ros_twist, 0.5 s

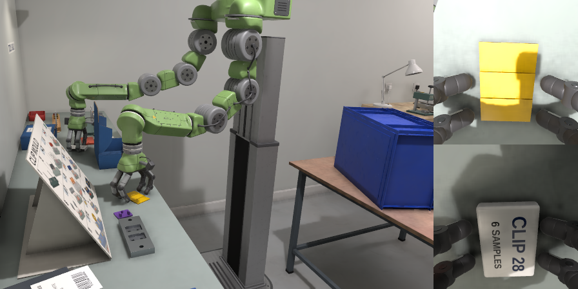R 647 -234 9, 7 -1 -100, 31 95 1, 60, tips 18 -37 139, 18 39 140, -18 38 140, -18 -38 140. L 499 315 7, 0 0 -100, 87 49 0, 60, tips 18 38 138, 18 -38 138, -18 -38 138, -18 38 138. Base. Camera 683 1350 505, -40 -87 -29, -92 40 5

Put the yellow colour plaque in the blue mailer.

right_twist: {linear: {x: 0.001, y: 0.001, z: -0.011}, angular: {x: 0.00, y: 0.00, z: 0.00}}
right_gripper: {position: 0.047}
right_thumb: {thumb_x: 0.000, thumb_y: 0.008, thumb_z: -0.013}
right_index: {index_x: 0.000, index_y: -0.014, index_z: -0.015}
right_middle: {middle_x: 0.000, middle_y: -0.013, middle_z: -0.013}
right_ring: {ring_x: 0.000, ring_y: 0.011, ring_z: -0.012}
left_twist: {linear: {x: 0.002, y: 0.001, z: -0.010}, angular: {x: 0.00, y: 0.00, z: 0.00}}
left_gripper: {position: 0.044}
left_thumb: {thumb_x: 0.000, thumb_y: -0.011, thumb_z: -0.013}
left_index: {index_x: 0.000, index_y: 0.017, index_z: -0.013}
left_middle: {middle_x: 0.000, middle_y: 0.018, middle_z: -0.013}
left_ring: {ring_x: 0.000, ring_y: -0.016, ring_z: -0.012}
cmd_vel: {linear: {x: 0.000, y: 0.000}, angular: {z: 0.000}}
